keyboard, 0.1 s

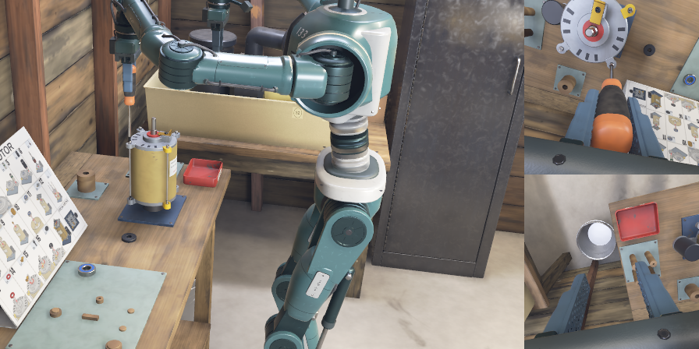R -91 536 1938, 1 100 1, -10 1 -99, 50. L -287 549 1600, -1 100 1, -3 1 -100, 29. Base. Camera 921, 3 43 90, 100 -7 0

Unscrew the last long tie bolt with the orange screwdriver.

L> q12 x28
